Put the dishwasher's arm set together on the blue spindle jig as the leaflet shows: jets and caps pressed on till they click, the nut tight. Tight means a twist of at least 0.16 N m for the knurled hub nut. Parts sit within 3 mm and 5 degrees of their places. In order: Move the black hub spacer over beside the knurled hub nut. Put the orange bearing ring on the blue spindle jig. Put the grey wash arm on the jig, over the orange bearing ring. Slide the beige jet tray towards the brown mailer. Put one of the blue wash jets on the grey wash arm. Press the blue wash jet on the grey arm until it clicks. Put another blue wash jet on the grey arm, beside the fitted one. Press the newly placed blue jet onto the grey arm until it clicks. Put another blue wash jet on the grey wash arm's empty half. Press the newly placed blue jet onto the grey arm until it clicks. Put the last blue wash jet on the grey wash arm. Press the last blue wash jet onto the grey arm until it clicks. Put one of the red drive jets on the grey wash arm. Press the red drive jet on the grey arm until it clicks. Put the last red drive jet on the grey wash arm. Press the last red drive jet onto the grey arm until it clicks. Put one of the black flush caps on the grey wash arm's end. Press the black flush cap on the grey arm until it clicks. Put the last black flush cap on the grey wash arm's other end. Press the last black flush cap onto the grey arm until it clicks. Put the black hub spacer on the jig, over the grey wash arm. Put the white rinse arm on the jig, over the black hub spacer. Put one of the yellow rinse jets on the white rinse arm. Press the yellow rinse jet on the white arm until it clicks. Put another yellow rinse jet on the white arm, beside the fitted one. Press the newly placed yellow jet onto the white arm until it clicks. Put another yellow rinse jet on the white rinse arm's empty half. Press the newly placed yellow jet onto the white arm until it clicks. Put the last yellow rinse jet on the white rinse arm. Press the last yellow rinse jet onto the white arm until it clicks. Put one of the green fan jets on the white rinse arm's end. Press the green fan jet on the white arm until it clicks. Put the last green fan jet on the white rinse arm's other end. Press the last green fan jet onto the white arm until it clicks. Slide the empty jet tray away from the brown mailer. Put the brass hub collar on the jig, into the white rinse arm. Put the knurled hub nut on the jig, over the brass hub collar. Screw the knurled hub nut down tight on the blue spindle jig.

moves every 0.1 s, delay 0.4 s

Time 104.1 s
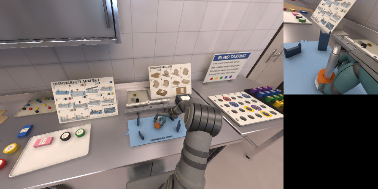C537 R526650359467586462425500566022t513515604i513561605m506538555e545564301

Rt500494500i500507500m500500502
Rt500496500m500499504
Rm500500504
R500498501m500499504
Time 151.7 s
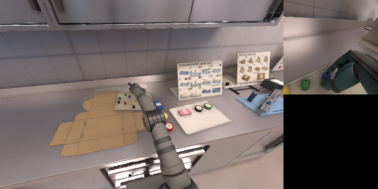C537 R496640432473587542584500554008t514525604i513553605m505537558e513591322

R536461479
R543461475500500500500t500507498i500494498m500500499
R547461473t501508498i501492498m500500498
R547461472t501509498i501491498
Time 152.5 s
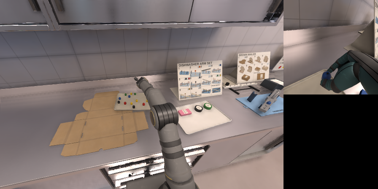C537 R511623424473586542584500554008t513525604i513553605m505537555e520573312

R547462473
R544464475
R538469478
R527478484
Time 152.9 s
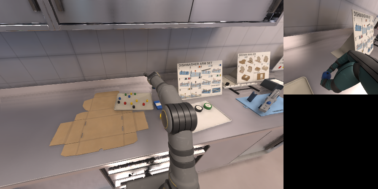C537 R529608413473586542584500554007t513525604i514552605m505538553e529561298

R515488491t502509497i501490497
Rt501506499i500494499
Rt501504499i500495499m500500501
Rm500500502
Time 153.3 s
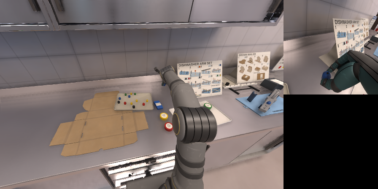C537 R541598406473586542584500554007t513526604i514552605m505538553e532558291

hold
Ri501495499
Rm500500502
R500500501
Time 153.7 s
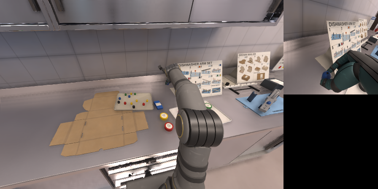C537 R545595403473587542584500554008t514525604i513553605m505538553e533557289

hold
Rt500504499
hold
hold
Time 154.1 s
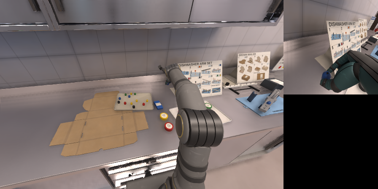C537 R545595403473587542584500554008t514525604i513553606m505537556e533557289

B500498500
B500493500
B499486500
B498478500
B497471500
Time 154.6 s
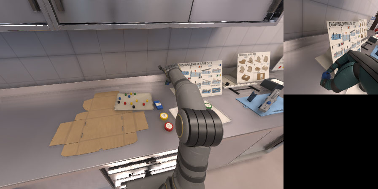C537 R545595403473587542584500554008t514525604i513553606m505537556e534557289

B497464500
B497457500
B496451500
B495445500
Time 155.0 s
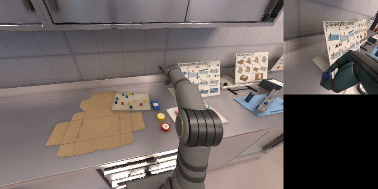C537 R545595403473587542584500554008t514525604i513553606m505537556e532557289

R501500500 B495441500
B495437499
B495433499
B495431500
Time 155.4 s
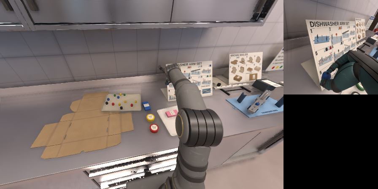C537 R545595403473587542584500554008t514525604i513553606m505537556e531557289

B494429500
B494428500
B494428500
B495429500
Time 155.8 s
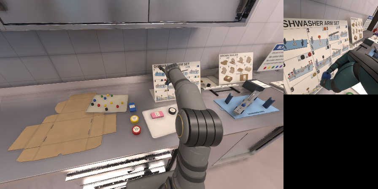C537 R545595403473587542584500554008t514525604i513553606m505537556e530557289

B495431500
B494433500
B494436500
B495440499
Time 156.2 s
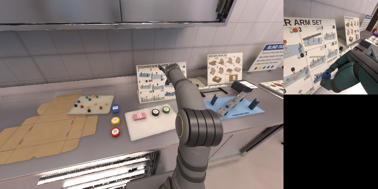C537 R545595403473587542584500554008t514525604i513553606m505537556e533557289

B496445499
B496450500
B497456500
B497463500
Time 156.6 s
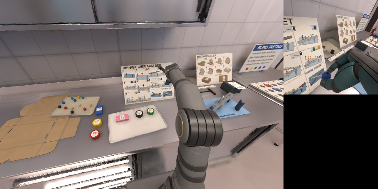C537 R545595403473587542584500554008t514525604i513553606m505537556e533557289

B497470500
B498477500
B499484500
B500492500
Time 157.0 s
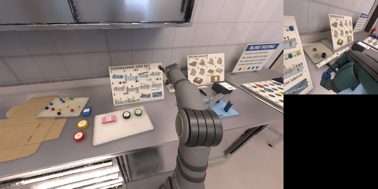C537 R545595403473587542584500554008t514525604i513553606m505537556e533557289

hold
hold
hold
hold
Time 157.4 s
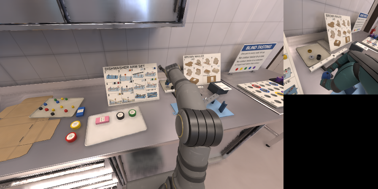C537 R545595403473587542584500554008t514525604i513553606m505537556e532557289

R510505495500502500500
R520510489500504500500
R533516481500508500500
R541521476500512500500
R546524473500515500500
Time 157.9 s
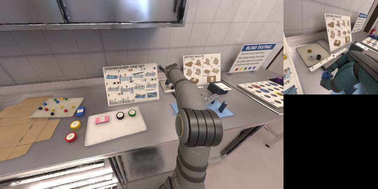C537 R545595403473587542584500554008t514525604i513553606m505537556e533557289

R548525472500517500500
R550525472499518500500
R550526472499518500500
R550526472500518500500
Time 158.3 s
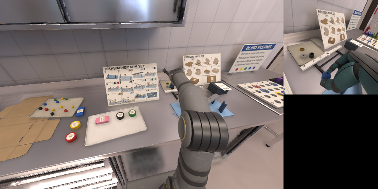C537 R554599398476587544588500547008t514525604i513553606m505537556e534555285

R549526471500518500500
R549525471500517500500
R548525472499516500500
R543522476499513500500
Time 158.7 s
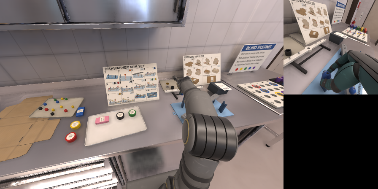C537 R571608389485587548596500529008t514525604i513553606m505537556e535554282

R534518481500509499500
R521511488500505499500
hold
hold
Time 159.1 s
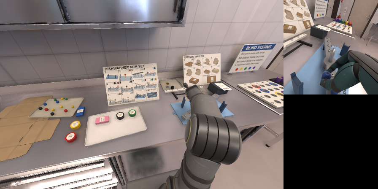C537 R588617379495586550600501509008t514525604i513553606m505537556e536554281

hold
hold
R501502507499501499500
R501505512
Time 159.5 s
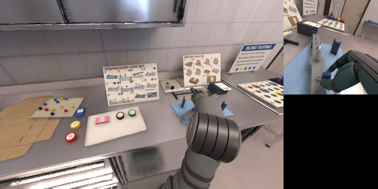C537 R597621374500586550600500501008t514525604i513553606m505537556e537555282

R501508515499500498500
R501510513
R501511509
R501511504500500499500
R500508502
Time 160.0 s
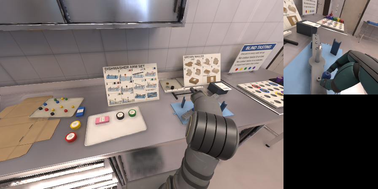C537 R597623376501587549600499500008t514525604i513553606m505537556e538556286

hold
hold
R500500500
hold
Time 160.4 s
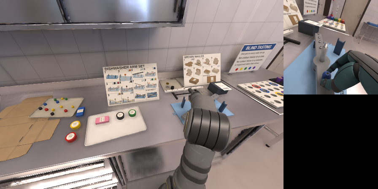C537 R597626378502587549600498500008t514525604i513553606m505537556e538557288

hold
Rt501502499i500498499
Rt499500500i500499500
Rt500499500i500501500
R500499500t500498500i500502500
